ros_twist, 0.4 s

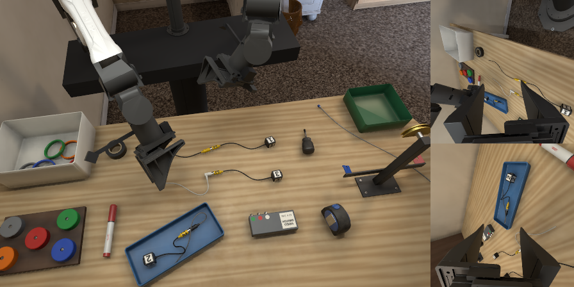R 635 -123 946, 64 29 -71, -62 -34 -71, 75. L 397 58 996, 13 -60 -79, -22 76 -61, 75. Camera 913 -13 1532, -51 7 -85, 19 98 -3

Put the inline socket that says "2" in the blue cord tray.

right_twist: {linear: {x: -0.007, y: -0.002, z: -0.013}, angular: {x: -0.01, y: 0.03, z: 0.00}}
right_gripper: {position: 0.075}
left_twist: {linear: {x: 0.000, y: 0.000, z: 0.000}, angular: {x: 0.00, y: 0.00, z: 0.00}}
left_gripper: {position: 0.075}
